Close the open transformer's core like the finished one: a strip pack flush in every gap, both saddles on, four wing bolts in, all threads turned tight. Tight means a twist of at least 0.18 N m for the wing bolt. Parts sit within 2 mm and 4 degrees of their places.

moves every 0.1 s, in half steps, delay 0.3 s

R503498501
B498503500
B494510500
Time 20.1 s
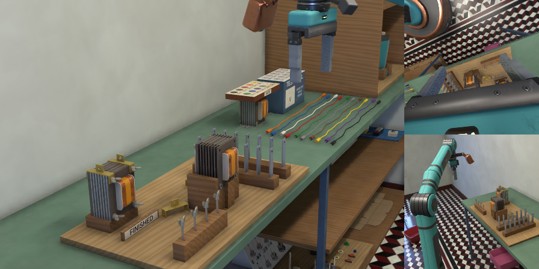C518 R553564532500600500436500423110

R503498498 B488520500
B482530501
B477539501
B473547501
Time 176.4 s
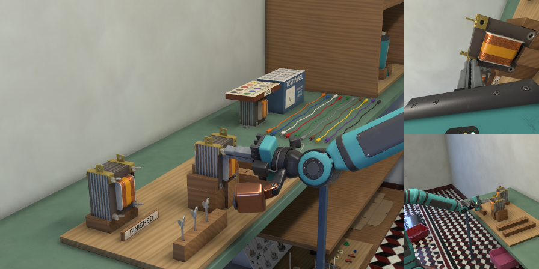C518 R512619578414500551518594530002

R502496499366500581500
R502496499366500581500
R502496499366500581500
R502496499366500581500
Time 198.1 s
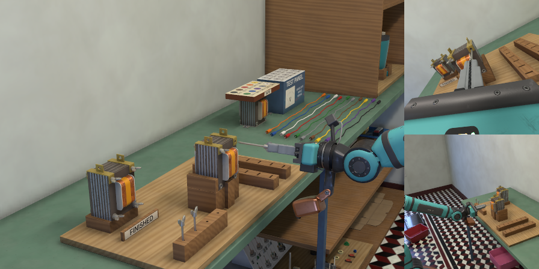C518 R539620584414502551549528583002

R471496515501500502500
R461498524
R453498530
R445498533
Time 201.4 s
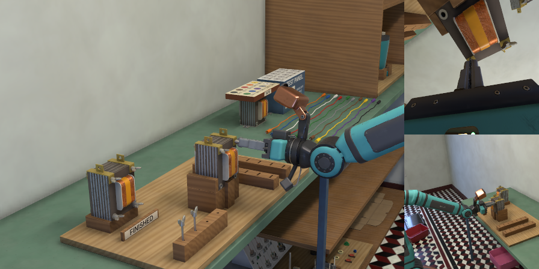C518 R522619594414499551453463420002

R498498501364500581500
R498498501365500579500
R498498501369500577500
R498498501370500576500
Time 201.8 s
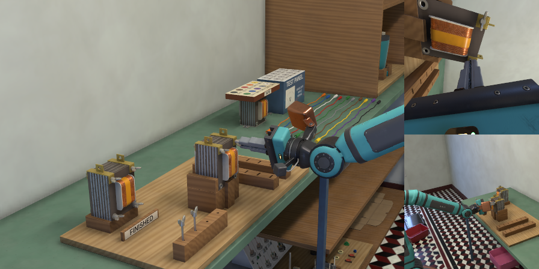C518 R522619594414500551487403478002

R498498501371500578500
R498498501371500578500
R498498501373498577500
R500498500396498564500
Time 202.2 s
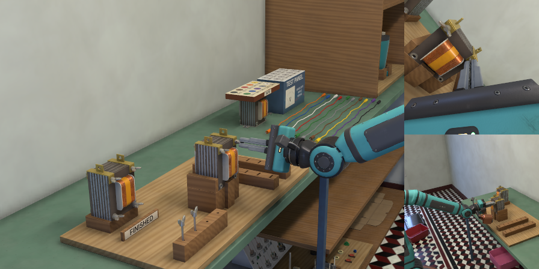C518 R522619594414500552523410538002

R502498499432498542532
R502496499
hold
hold
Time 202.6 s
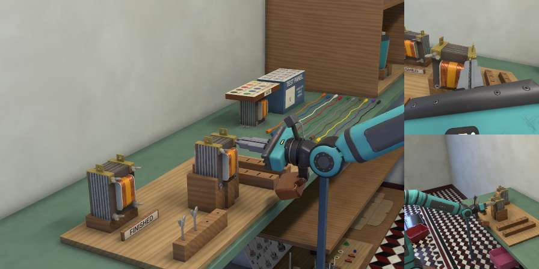C518 R521619594414500552548466581002

hold
R503498498526500485500
R503498498565500463500
R505498497600500441500
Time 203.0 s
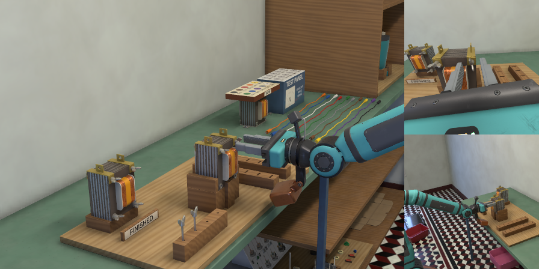C518 R521619594414500551550483585034

R503498498622500427500
R503498498631502423500
R502498499633502422500
R502498499635502421500
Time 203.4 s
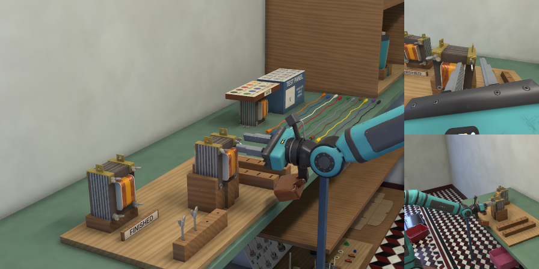C518 R522619594414500551546456577034

R502498499635500421500
R502498499635500421500
R503498501635500421500
R502498499635502421500
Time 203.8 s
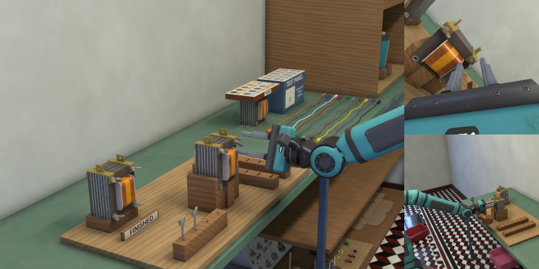C518 R522619594414500551515404525034

R502498499635502421500
R502498499635500421500
R502498499633500422500
R502496499635500421500
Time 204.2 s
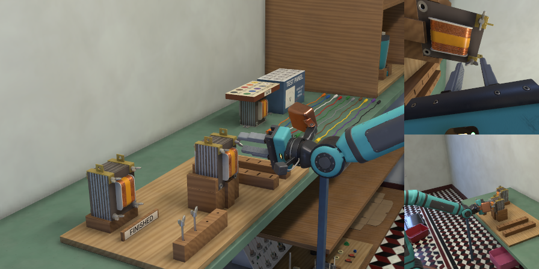C518 R522619594414500551474414456034

R502496499635500421500
R502496499635500421500
R502498499634500419500
R502498499634500419500
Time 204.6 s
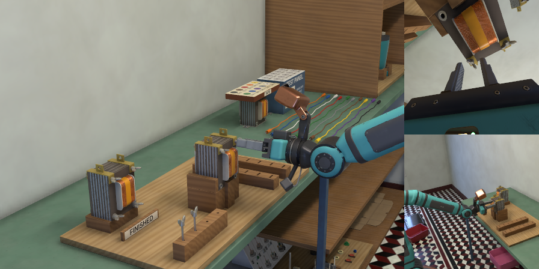C518 R522619594414500551450481416034

R502498499634500419500
R502498499635500421500
R502498499635500421500
R502498499635500421500
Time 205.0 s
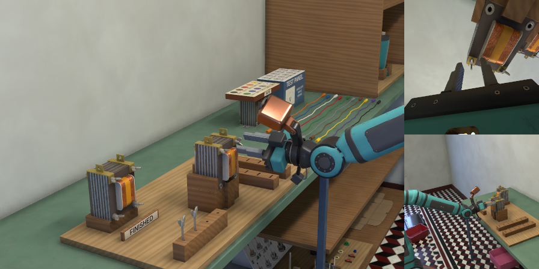C518 R522619594414500551459560431034

R502498499634500419500
R502496499632500420500
R502496499632502420500
R502496499634502419500
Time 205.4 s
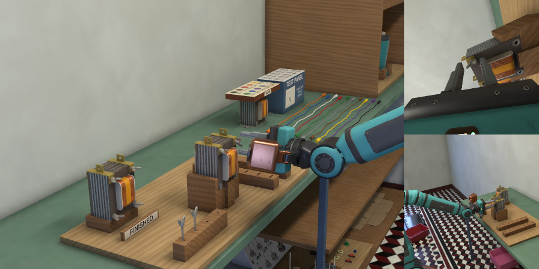C518 R522619594414499551495600493034

R502498499634502419500
R502498499608500434500
R502498499570500457500
hold
